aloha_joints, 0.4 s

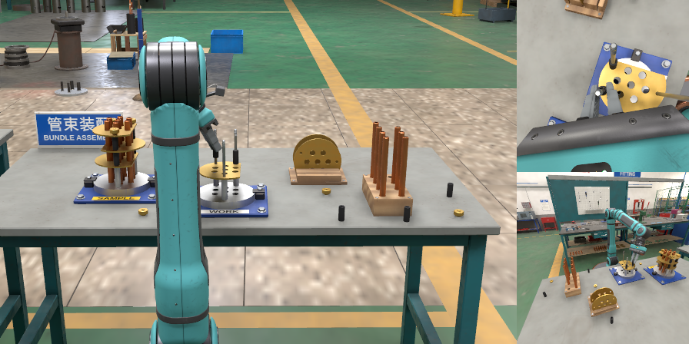R joints 14 -9 115 -28 65 -104, 558 -219 149, 9 -46 -88, -98 -19 0, 14. Base. Camera -1176 277 680, 89 -32 -32, -34 -94 0
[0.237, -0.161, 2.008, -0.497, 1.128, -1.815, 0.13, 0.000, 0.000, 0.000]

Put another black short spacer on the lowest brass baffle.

[0.238, -0.154, 2.037, -0.503, 1.096, -1.798, 0.00, 0.000, 0.000, 0.000]
